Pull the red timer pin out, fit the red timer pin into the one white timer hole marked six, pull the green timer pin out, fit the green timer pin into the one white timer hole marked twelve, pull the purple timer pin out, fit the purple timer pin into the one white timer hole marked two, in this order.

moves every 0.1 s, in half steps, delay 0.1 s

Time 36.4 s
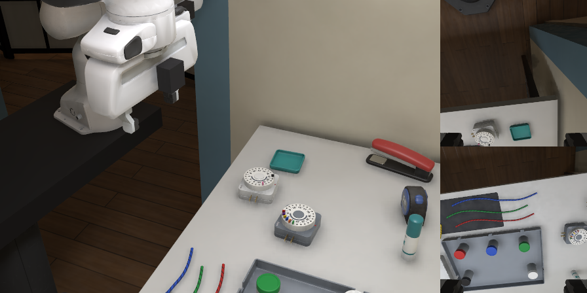C534 R476606422500600500553500585080e356551429 L474627540500600500553500585080e377555608

hold
L501500498
L504496493
L511492486499502502500
L519488477496506502500
L526484466496506502500
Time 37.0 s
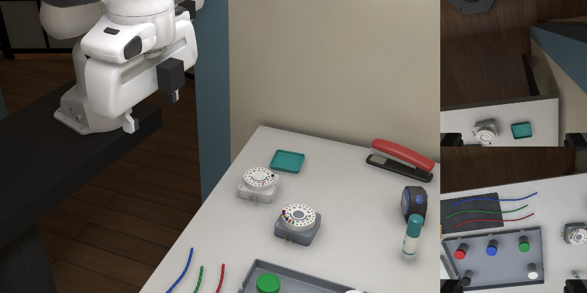C534 R476606422500600500553500585080e356551429 L475626538499600499554501584080e380553606

L535482456496508502500
L543482446495510504500e568468474
L551484440494508506500e578468469
L560488434495508504500e584470456
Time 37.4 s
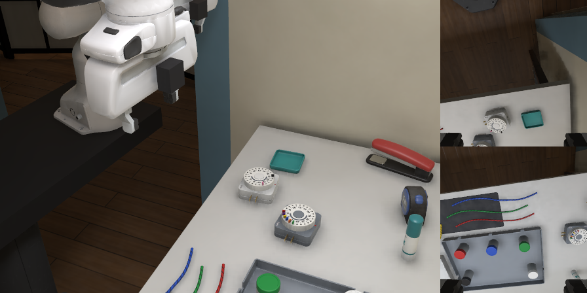C534 R476606422500600500553500585080e356551429 L484622527496600496560505580080e394546600

L568494424493510503500e590474445
L575502417493510503500e596482437
L578512412496510502500e598490429
L580526408496510502500e599500420
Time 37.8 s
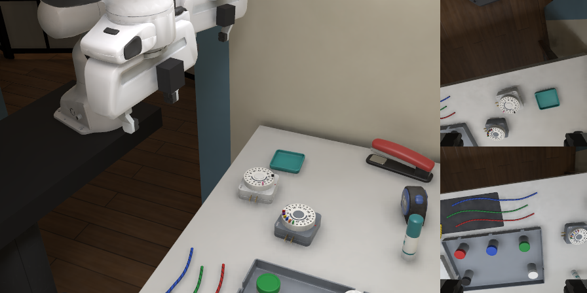C534 R476606422500600500553500585080e356551429 L499621510493599493565510575080e415542586

L581538407497510501500
L580548406498510499500
L576558404499510497500
L571570408499510497500e576544408
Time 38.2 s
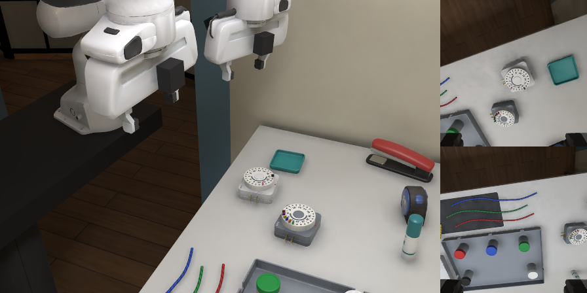C534 R476606422500600500553500585080e356551429 L516630489491599493571511570080e436547566

L564578412500512496500e564554408
L554582416501512494500e556560413
L546582422503512492500e547564421
L539584430503510492500e538564427
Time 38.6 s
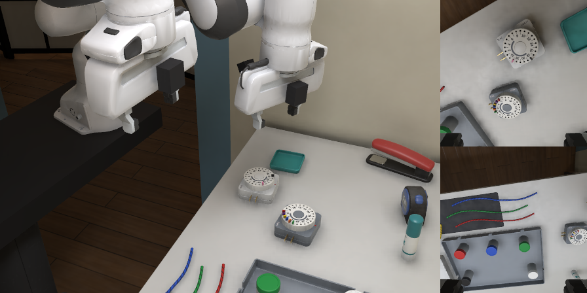C534 R476606422500600500553500585080e356551429 L530647471493600496577508563080e449560547

L528580435501510494500e530564436
L522574445501510494500e522560445
L517566454503510492500e514554455
L512556462501508494500e510546464
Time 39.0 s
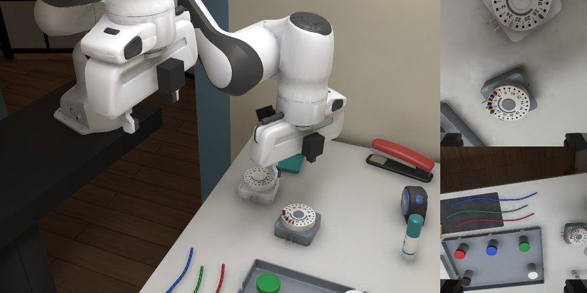C534 R476606422500600500553500585080e356551429 L536664457497600499582503557080e455574534

L506544471500506496500e507536474
L504530482500504496500e503524483
L500516488499504497500e499512490
hold
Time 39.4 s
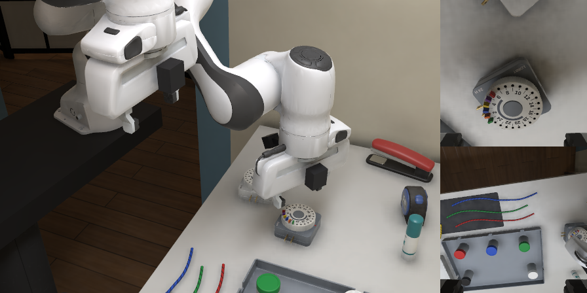C534 R476606422500600500553500585080e356551429 L537673452500600500585500553080e456580529

L503500499
hold
hold
L499514502
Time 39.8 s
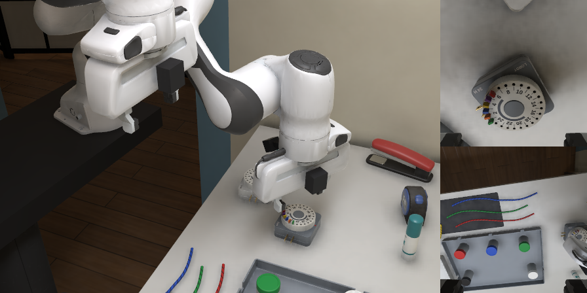C534 R476606422500600500553500585080e356551429 L537673451500600500585500552080e456580529

L500528500500498500500
L500542500
L502542501
L502536501
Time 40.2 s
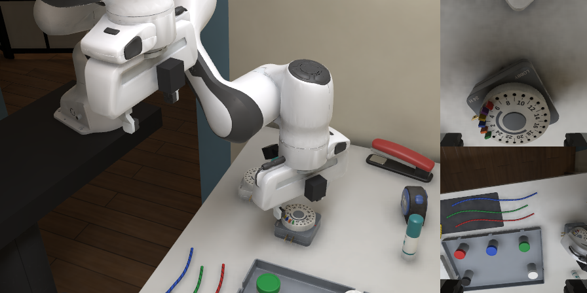C534 R476606422500600500553500585080e356551429 L537680451500600500585500553080e457584528

L500530500
L498516499
hold
hold
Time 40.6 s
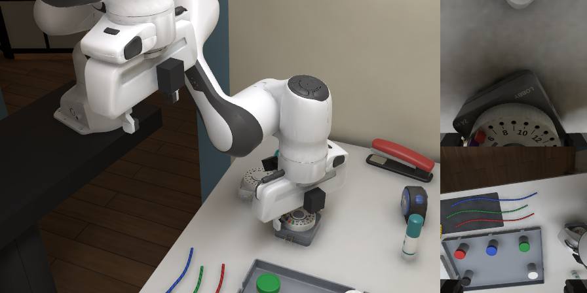C534 R476606422500600500553500585080e356551429 L537685451500600500585500553080e458586527

L500500500500500500460
L500500500500500500460
L500500500500500500460
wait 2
L500500500500500500460
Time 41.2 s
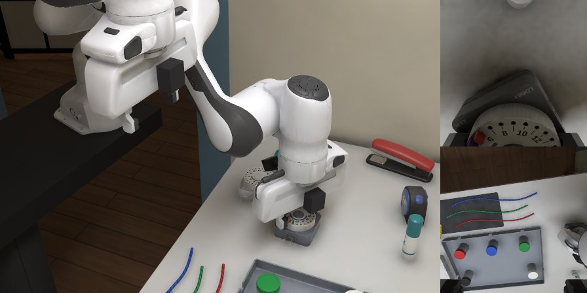C534 R476606422500600500553500585080e356551429 L537685451500600500585500553066e458586527

L500500500500500500490
L500500500500500500490
L500500500500500500490
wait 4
R500514496506490490500 L500484500
R500530488513480480500 L500466500
R497542482518474471500 L496448495
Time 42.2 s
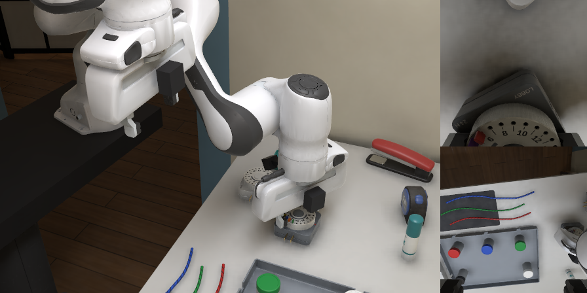C534 R476609420507600505546493588080e353549429 L537681451500600500585500553066e457584528

R499546483521470466500 L491444492502494501500
R499550483520470463500 L484452488502478501500
R503550483519470462500 L480462483500462500500
R507550488515472460500 L474472481500456500500
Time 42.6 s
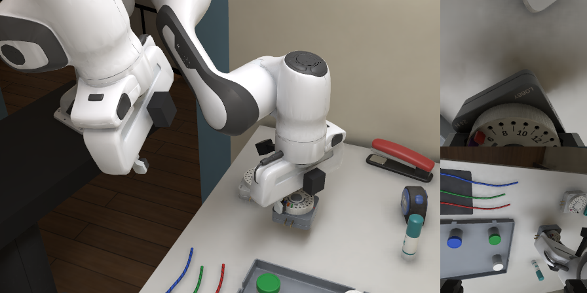C534 R477619417529593524519470593080e347547428 L534671449500600500575500567066e454580529

R511550490515474457500 L471472478500456500500
R513548494513474456500 L470472477500456500500
R518550494511474455500 L471476478500456500500
R522550499510478457500 L471476478500456500500
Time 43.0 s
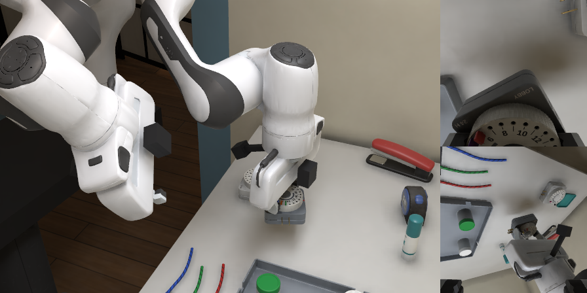C534 R480631416552574543484459590080e350548426 L527665443500600500543500590066e449577527

R525548501509480456500 L471474475502456501500
R528548508506480452500 L471474475502456501500
R531548507504482451500 L470476477500456500500
R533546511506484452500 L470474477500454500500
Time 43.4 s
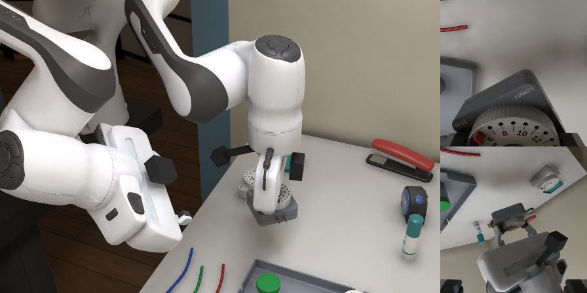C534 R486641417565553554460465584080e358553420 L521660439500600500514500599066e445576526

R537544513506486452500 L470474477500456500500
R542546516504488451500 L473478479500462500500
R546546521504492448500 L479482485500470500500
R549548523504494448500 L489490491502484501500
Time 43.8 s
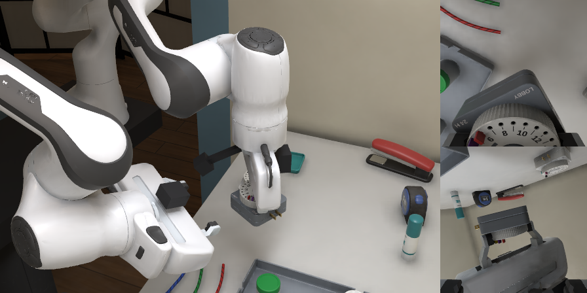C534 R495651421575525561442481579080e370563412 L515655434500600500483500599066e441575525

R547544522503496450500
R538534519504496460500 L502500501500500500500
R524522515502496473500
R510510506501498487500
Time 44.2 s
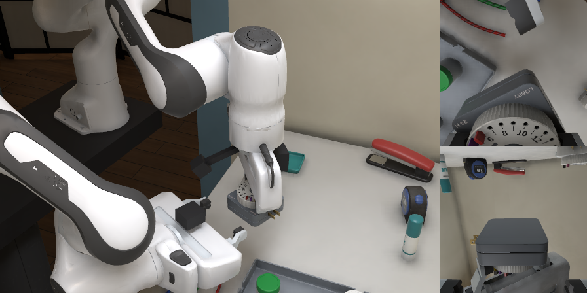C534 R503658424577502564436499577080e379575406 L515655434500600500481500598066e441575525

R503504502 L500500500
R500500500501500498500 L500500500500498500500
hold
hold
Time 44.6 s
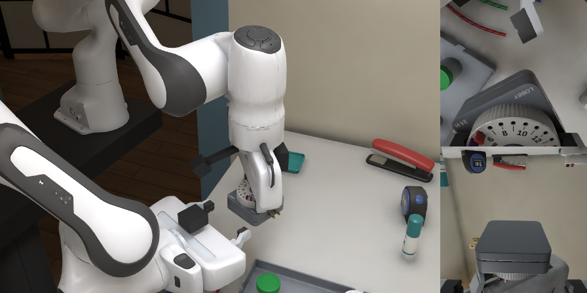C534 R504659425577500564436500577080e380576406 L515655434500600500481500598066e441575525

R514498508500496500500
R528498520500494500500
R531500526
R529498525500498500500
